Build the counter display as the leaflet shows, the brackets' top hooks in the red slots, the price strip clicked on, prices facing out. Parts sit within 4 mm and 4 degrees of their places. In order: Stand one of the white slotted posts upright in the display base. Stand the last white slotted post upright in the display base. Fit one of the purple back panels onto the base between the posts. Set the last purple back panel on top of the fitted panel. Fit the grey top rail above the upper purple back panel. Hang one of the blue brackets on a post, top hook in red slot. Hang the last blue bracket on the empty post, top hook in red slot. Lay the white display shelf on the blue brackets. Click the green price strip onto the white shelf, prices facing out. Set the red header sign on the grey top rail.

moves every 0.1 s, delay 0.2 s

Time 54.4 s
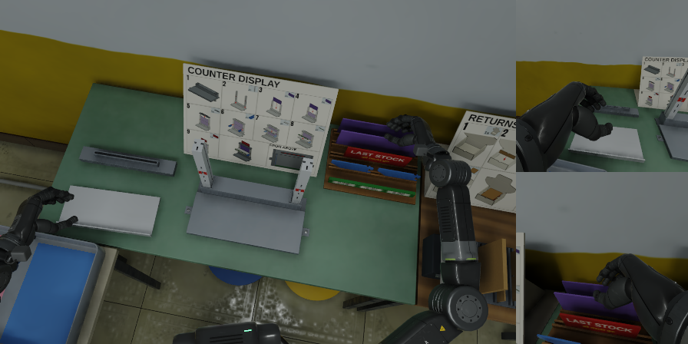C568 R597752380444573539534478591017t515531624i521563625m504563625r488563622l472565610e616738262 L393732318555575536528524407037t515479625i521427625m504427625r488427622l472424609e354743212

R499499499
hold
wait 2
R499505499
R498512500500499500500
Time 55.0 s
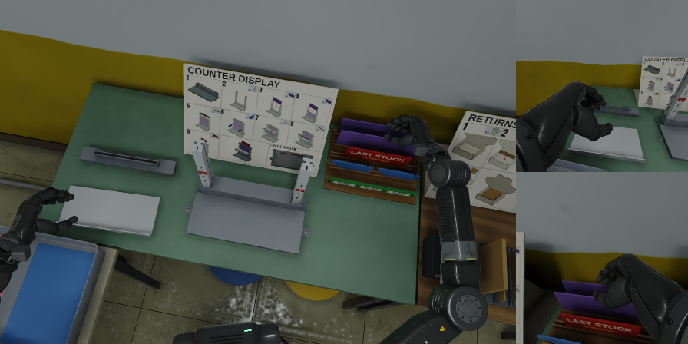C568 R597752380444573539534478591017t515531624i521563625m504563625r488563622l472565610e616738262 L393733318555575536528524407037t515479625i521427625m504427625r488427622l472424609e354743212

R499519500
R500520499
R500520499
R500519499
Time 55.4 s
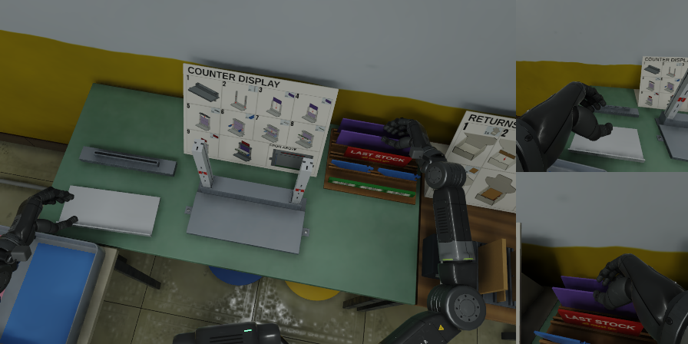C568 R597759381444573538533478592017t515531624i521563625m504563625r488563622l472565610e616741262 L393733318555575536528524407037t515479625i521427625m504427625r488427622l472424609e354743212

R500516499
R500512499
R500506499
hold
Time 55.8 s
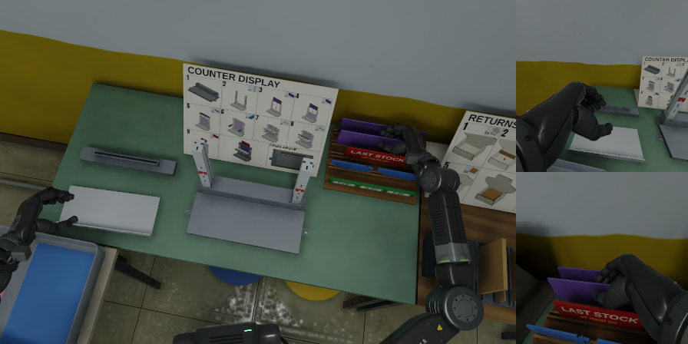C568 R597766381444573538533478592017t515531624i521563625m504563625r488563622l472565610e616744262 L393733318555575536528524407037t515479625i521427625m504427625r488427622l472424609e354743212

hold
hold
Rt501512499i500491500m500492500
hold
hold
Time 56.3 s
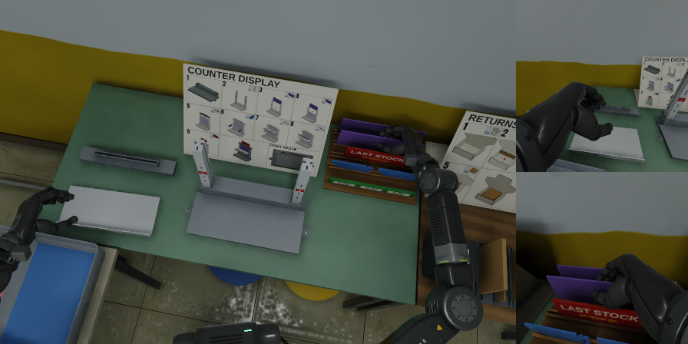C568 R597767380444573538533478592012t515533624i521561626m504561625r488563622l472565610e616744261 L393732318555575536528524407037t515479625i521427625m504427625r488427622l472424609e354743212

Rt500505499
Rt500508498i500496499m500496499
Rt500511497i500495499m500495499
Rt501514496i499494498m501494498
Rt501516495i499493498m501493497
Rt501517493i499491497m501492496
Rt502518492i499490496m500491495
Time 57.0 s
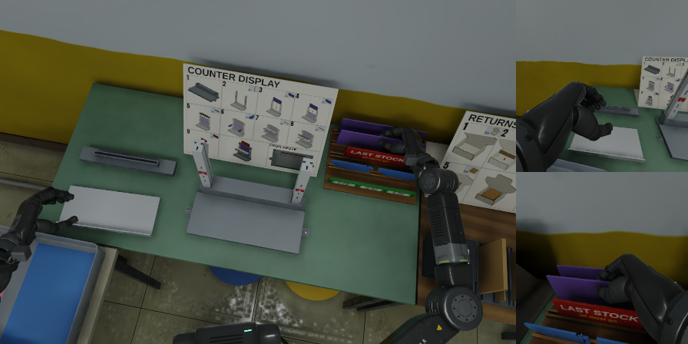C568 R597767380444573538533478592000t516542624i521556626m504556626r488563622l472565610e616744261 L393733318555575536528524407037t515479625i521427625m504427625r488427622l472424609e354743212

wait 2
R500492499
R500486499
R500480499t501502499i501498499m501498499e499490501
R500479499t501503498i501497499
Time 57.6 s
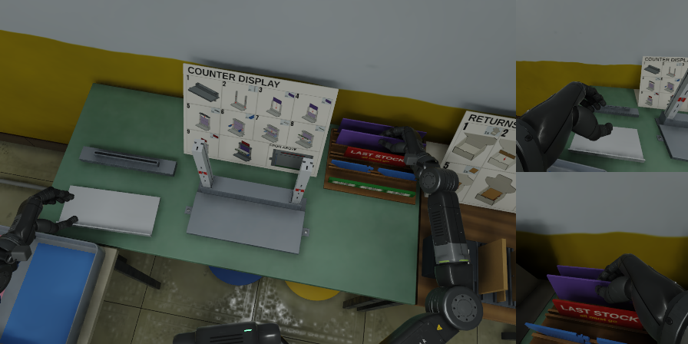C568 R597765381444573538533478592000t515542624i520556626m503556626r488563622l472565610e616743262 L393733318555575536528524407037t515479625i521427625m504427625r488427622l472424609e354743212

R500474499t502505497i501495498m501496497
R500472499t502508496i500494498m501495497
R500469499t501511495i499493497m500495497
R500470499t500512496i499492498
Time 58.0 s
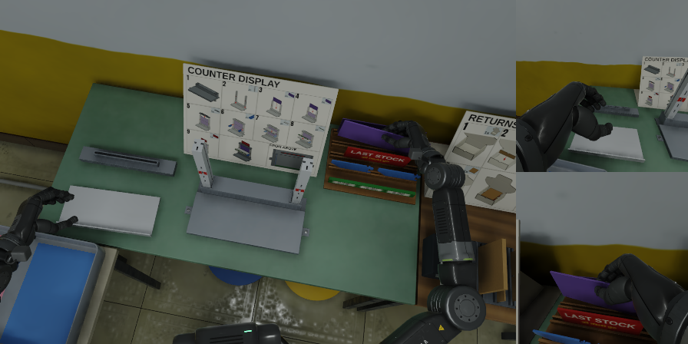C568 R597757381444573538533478592000t516540624i522555626m505555625r488563622l472565610e616740262 L393733318555575536528524407037t515479625i521427625m504427625r488427622l472424609e354742212

R500475499
R500481499
R500489499
hold
